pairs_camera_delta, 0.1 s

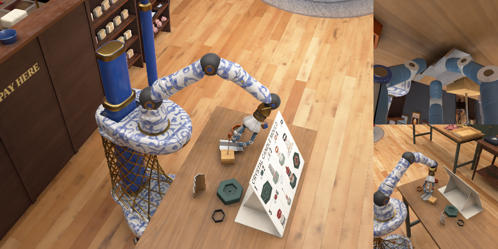R 242 75 1894, -55 71 45, -4 52 -85, 30, tips 0 -23 146, 20 12 147, -20 12 147. Base. Camera 1387, -3 -73 -68

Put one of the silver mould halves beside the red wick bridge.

position x=-6 y=+7 z=+4 rotation rx=-0.2 ry=+0.0 rz=-0.1 grip=+1 thumb thumb_x=+0 thumb_y=+0 thumb_z=+0 index index_x=+0 index_y=+0 index_z=+0 middle middle_x=+0 middle_y=+0 middle_z=+0 | base forward=+0 left=+0 turn_left=+0.0
